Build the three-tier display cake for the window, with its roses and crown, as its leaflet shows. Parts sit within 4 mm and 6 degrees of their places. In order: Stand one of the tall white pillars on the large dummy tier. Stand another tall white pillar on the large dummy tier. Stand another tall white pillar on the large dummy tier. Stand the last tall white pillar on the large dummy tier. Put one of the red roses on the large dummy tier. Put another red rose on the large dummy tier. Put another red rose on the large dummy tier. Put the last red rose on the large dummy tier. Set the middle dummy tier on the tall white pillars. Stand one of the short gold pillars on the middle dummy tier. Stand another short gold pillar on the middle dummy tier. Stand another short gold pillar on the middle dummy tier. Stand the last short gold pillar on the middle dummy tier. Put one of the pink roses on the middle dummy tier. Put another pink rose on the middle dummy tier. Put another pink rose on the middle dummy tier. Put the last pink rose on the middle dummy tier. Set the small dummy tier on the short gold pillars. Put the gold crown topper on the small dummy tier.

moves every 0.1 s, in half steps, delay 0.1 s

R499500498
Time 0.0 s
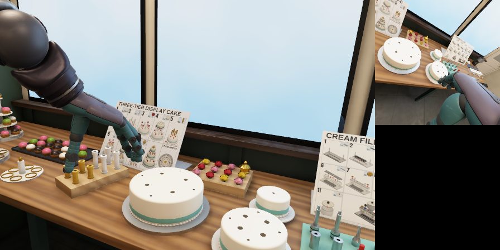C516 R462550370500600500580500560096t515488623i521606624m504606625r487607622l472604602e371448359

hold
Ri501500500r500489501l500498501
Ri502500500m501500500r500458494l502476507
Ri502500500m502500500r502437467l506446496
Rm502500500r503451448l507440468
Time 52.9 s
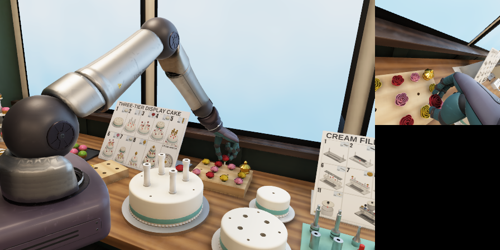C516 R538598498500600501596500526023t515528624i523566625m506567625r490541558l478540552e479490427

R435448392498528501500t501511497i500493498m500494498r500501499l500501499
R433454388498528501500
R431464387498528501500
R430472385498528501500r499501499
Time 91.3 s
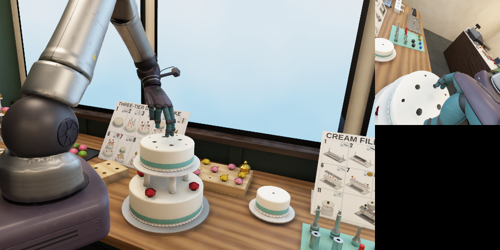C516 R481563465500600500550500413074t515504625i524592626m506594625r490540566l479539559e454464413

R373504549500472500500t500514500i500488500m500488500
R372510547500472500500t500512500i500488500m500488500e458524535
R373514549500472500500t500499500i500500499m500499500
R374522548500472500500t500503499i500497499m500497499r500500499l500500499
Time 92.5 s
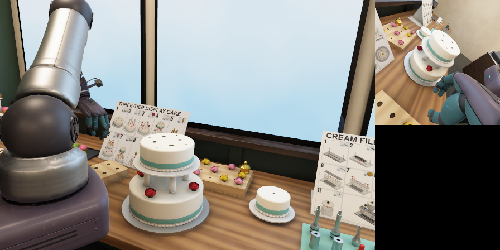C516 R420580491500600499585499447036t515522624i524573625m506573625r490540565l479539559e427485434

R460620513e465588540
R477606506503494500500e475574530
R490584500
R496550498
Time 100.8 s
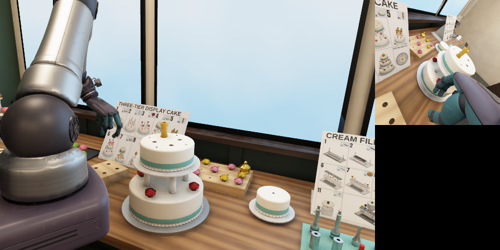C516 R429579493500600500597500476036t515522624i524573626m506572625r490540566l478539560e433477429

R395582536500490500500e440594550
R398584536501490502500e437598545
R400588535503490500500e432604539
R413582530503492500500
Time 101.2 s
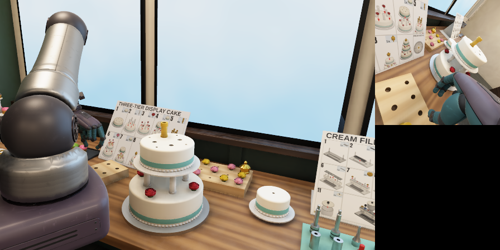C516 R411594500500600499598500482036t515522624i524573626m506572625r490540566l478539560e423492438

R432572522
R458550513500496500500
R479528505
hold
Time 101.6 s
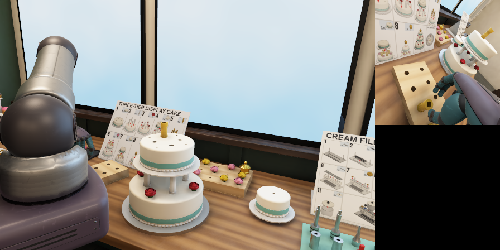C516 R400606504500600499599499485036t515522624i524573626m506572625r490540566l478539560e413507442

hold
hold
R499510498
R500522500
R500528500
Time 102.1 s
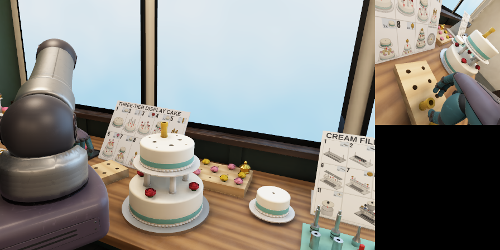C516 R399607504500600499599500486036t515522624i524573626m506572625r490540566l478539560e412509443

R500526500t500506500i500493500m500494500
R499518498t500502500i500498500m500499500
Rt501507499i499496499m500497499r500500499l501500499
Rt500504500i500494500m500495500r500500501l501500500
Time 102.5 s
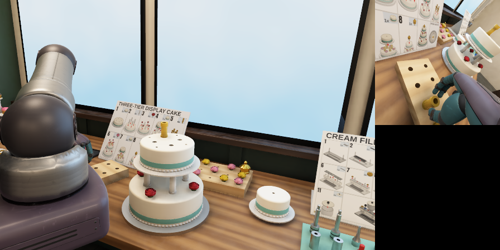C516 R399612505500600499599500486029t515525624i524569626m506569625r490540566l478539560e412513443

Ri500495500m500495500r500500501
Rt500502500i500496500m500496500
Rt500503500i500497500m500496500
Ri500498499m500498499r500500499
Rt501508498i499496498m500497498r500500497l500500498
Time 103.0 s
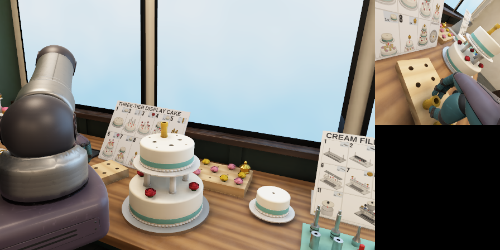C516 R399612505500600499599500486020t515529624i524563626m506564625r490540566l479539560e411513443

R500480497t501512497i499495499m500495498l500500497
R500446497i499495499r500500497
R513414491t501511497i499494499m499494499r500500497l501500497
R532400480501502502500t501512497i499493498m499493498r500500497e536416482
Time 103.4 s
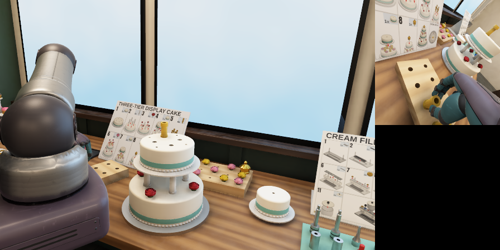C516 R399609505500600499599500486017t515531624i524562625m507564625r490540563l479539557e412511443

R556396465500506500500i499492498r500500497l501501498e550402474
R573398455500508500500t501513496m500493497r500500497l500500498e562396466
R585402447500508500500l500500498
R591406442500510500500r500501497l500500498
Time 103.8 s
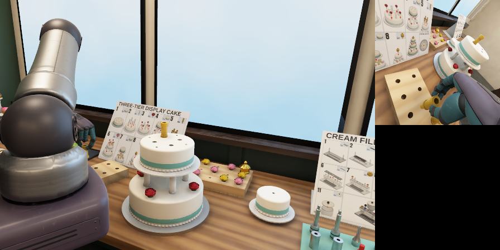C516 R406592500500600500599500483017t515530624i524561625m506563625r490540560l479540554e419494438

R595410440500510500500l500501498
R597412440500510500500
R599414439499510498500
R601416438499510498500t500514496r499501499l500501499
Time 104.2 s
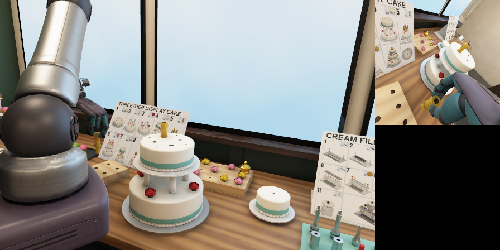C516 R422576491499600501598501478016t515530624i524561625m506563625r491541557l479540552e430477428

R602418437499510498500
R602420437500510500500
R604424436500510500500r500502500l500501500e545444419
R606428435500510500500
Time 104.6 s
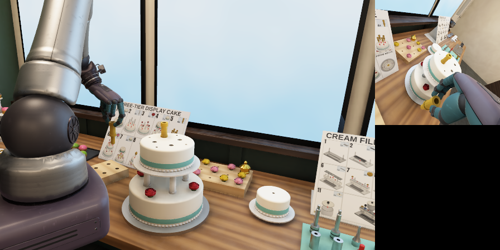C516 R440562480500600501596500472016t515530624i524561625m506563625r490541556l478541551e438464414

R607432433500510500500
R609436432500512500500
R610450431500512500500
R612466430499512498500
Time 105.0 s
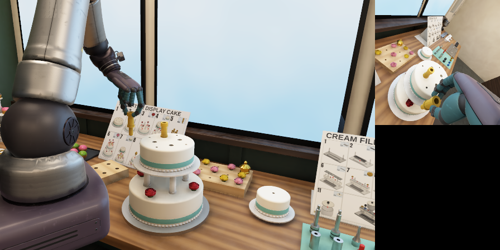C516 R458550469499600501594501467016t515530624i524561625m506563625r490543556l478542551e444455399

R596492439499510498500
R567520457
R537532476
R516524488
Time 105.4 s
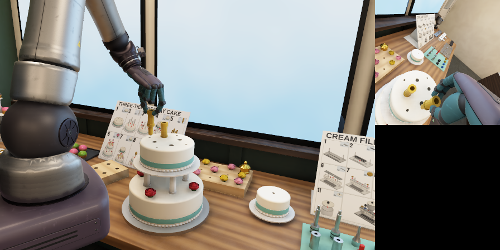C516 R475548459500600501592501461016t515530624i524561625m506563625r490543556l478542551e446452390

hold
hold
hold
hold
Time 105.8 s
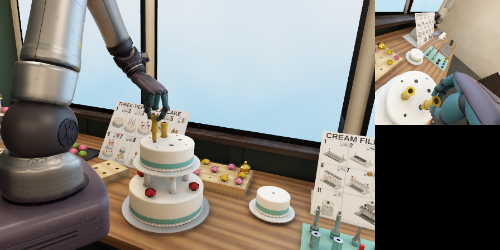C516 R477551458500600500592500461016t515530624i524561625m506563625r490543556l478542551e447452391

R500506500
R500514500
R500526500
R499532498
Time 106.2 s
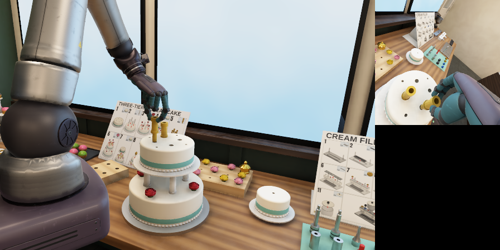C516 R477553458500600500592500461016t515530624i524561625m506563625r490543556l478542551e447453393

R500538497
R500540497t502514496r500500499
R500528497
hold
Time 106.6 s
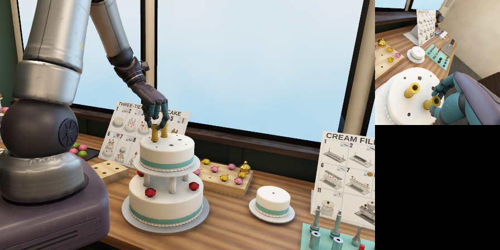C516 R477559459500600500592500461016t515530624i524561625m506563625r490543556l478542551e448454396

hold
R499500496
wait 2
Rt501507498i499497499m500497499
Rt499500500i500499500m500499500
Rt500498500i500502500m500502500
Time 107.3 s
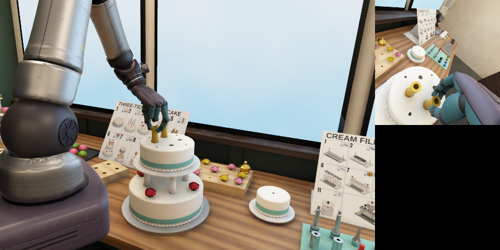C516 R477560458500600500592500461018t515529624i524562625m506563625r490543556l478542551e448454397

Rt500496500i500504500m500504500
Rt500494500i500508500m500507500r500499502l500499501
Ri500507500r500497503l500500503
Rt500498500i500504500m500503500r500498506l500499503
Rr500499504l501498506
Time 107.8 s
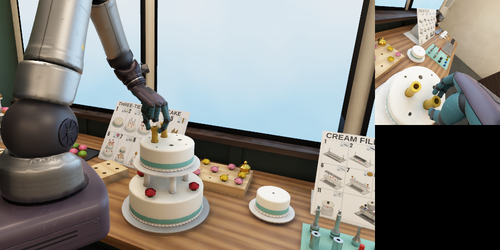C516 R477560458500600500592500461030t515524624i524569625m506569625r490541558l478541552e448454397

R500492497
R500478497r500500502l500500503
R490462500t500498500i500503500m500502500r500500502l500500502
R473446504500498500500r500500502
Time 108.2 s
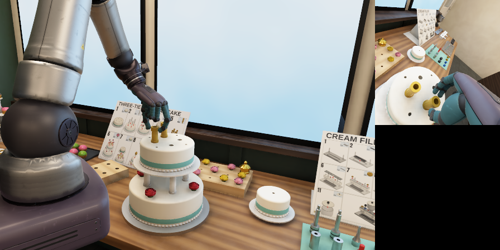C516 R477559458500600500592500461031t515523624i524570625m506570625r490540562l478540558e448454396

R444456515500496500500i500502500m500502500r500500502
R416480523500492500500r500500502
R394514531500490500500r500500502
R387540534500488500500
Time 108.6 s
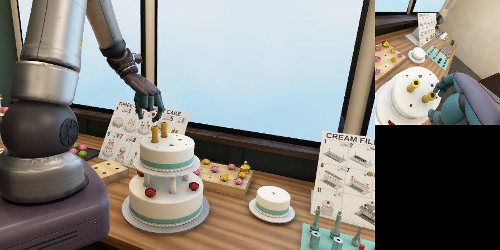C516 R469552461500600501593500463036t515522624i524572625m506572625r490540565l478539559e446453394

R387554534500488500500
R390562532500490500500e479534571
R393566529501490502500
R396570530501490502500
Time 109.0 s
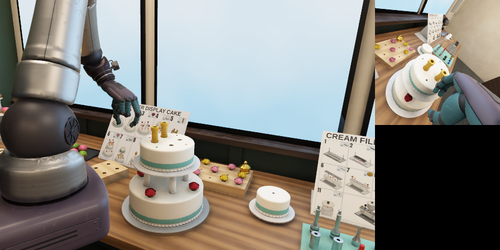C516 R450560467500600500595500469036t515522624i524572625m506572625r490540566l478539559e442457404

R398574529501490502500
R398576529500490500500
R399578528500490500500
R402580528500490500500
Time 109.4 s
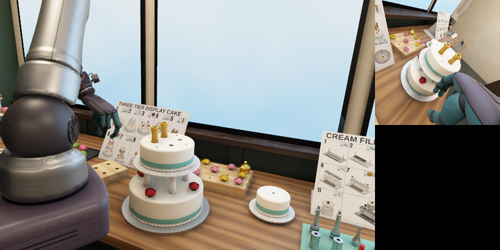C516 R432573473500600500597500475036t515522624i524572625m506572625r490540566l478539559e436465417

R404584527501490502500
R408586526501490502500
R410588525501492502500e445582557
R414590524500492500500e444588552
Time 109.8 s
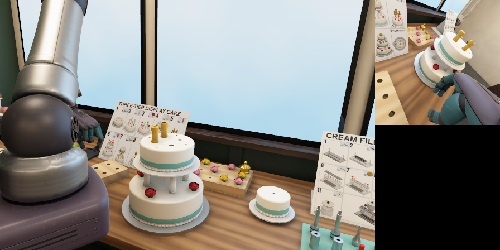C516 R414589479500600500598500481036t515522624i524572625m506572625r490540566l478539559e424480430

R428586519500494500500e448584544
R449574514500494500500e459568532
R470552506e473548521
R487528502
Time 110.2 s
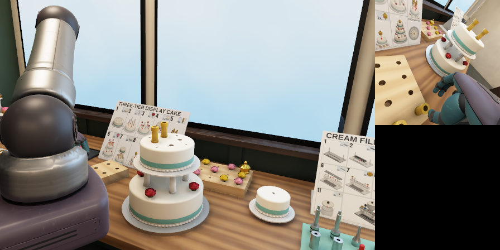C516 R403602483500600499599500484036t515522624i524572625m506572625r490540566l478539559e418491436

hold
hold
hold
hold
hold
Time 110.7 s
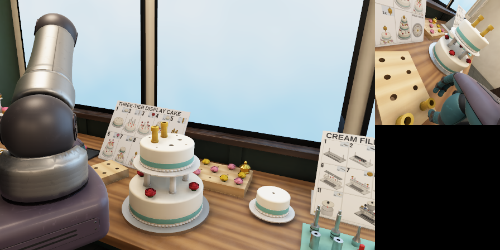C516 R401606483500600499599500485036t515522624i524572625m506572625r490540566l478539559e416494437

R500510497
R500524497
R500530497
R500528497t500506500i500494500m500494500
R500518497t501502500i500499500m500499500
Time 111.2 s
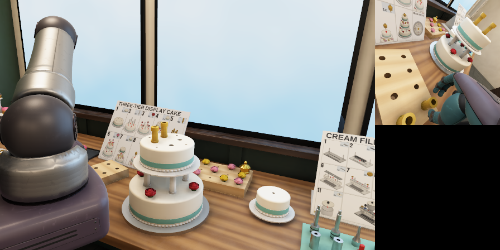C516 R401609483500600499599500485036t515522624i524572625m506572625r490540566l478539559e415496438

R500510497t501507499i500496499m500497499r500500499l501500499
Rt500504500i500494500m500495500r499500500l500500501
Ri500495500m500496500r500500501
Rt500502500i500496500m500496500r500500501
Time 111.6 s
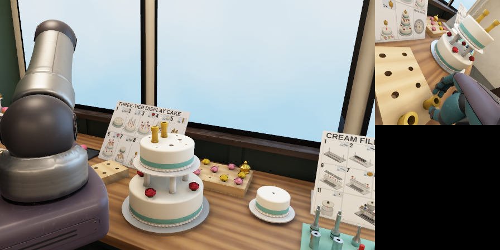C516 R401612483500600499599500485024t515528624i524567625m506568625r490540565l479539559e415498439

Rt500503500i500497500m500496500
Rt500504499i500497499m500498499r500500499l501500499
Rt501509498i499496499m500496499r500500497l501500497
R500480497t501513496i499495498m500495497
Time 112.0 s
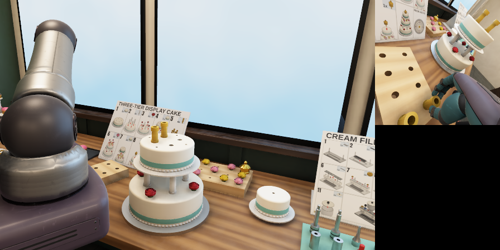C516 R401612483500600499599500485019t515529624i524563625m506564625r490540566l478539560e415498439

R500448497r500500497l501500497
R509412496t501512497i499493499m499493498r500500497
R524386493501498502500i499493498r500500497l500500498e536424464
R543378489500496500500r500500497l500500498e547414456
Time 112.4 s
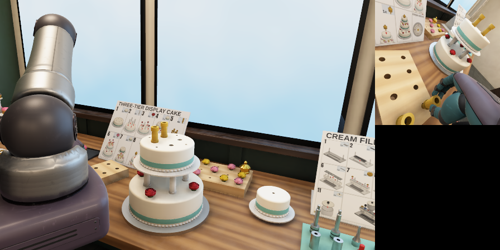C516 R401605483500600500599500485017t516532624i524562625m506564625r490540562l479540556e416493436

R561378486500494500500i499494498r500500497l500500498e554412449
R576384485500492500500e557414442
R583390482500490500500t500511497i499496499m500495498r500501497l500501498e560418435
R592396481500490500500t500512497i499495499l500501498
